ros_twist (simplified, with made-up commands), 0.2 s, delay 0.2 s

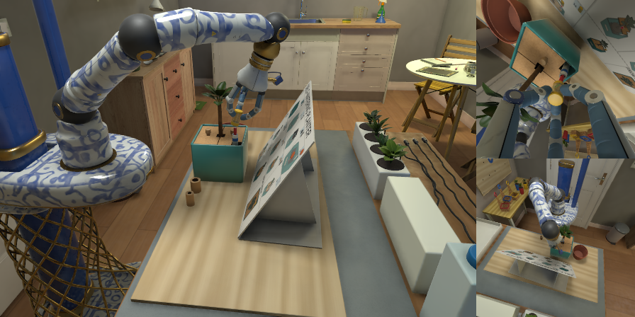R 507 80 235, -39 6 -92, 13 -98 -12, 17, tips 0 -15 145, 15 8 146, -15 9 145. Base. Camera 623 -823 583, -11 87 -48, 99 12 -2

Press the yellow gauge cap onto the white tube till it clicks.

twist: {linear: {x: 0.000, y: 0.000, z: -0.032}, angular: {x: -0.03, y: -0.03, z: 0.00}}
gripper: {position: 0.002}
thumb: {thumb_x: 0.000, thumb_y: 0.000, thumb_z: 0.000}
index: {index_x: 0.000, index_y: 0.000, index_z: 0.000}
middle: {middle_x: 0.000, middle_y: 0.000, middle_z: 0.000}
cmd_vel: {linear: {x: 0.000, y: 0.000}, angular: {z: 0.00}}
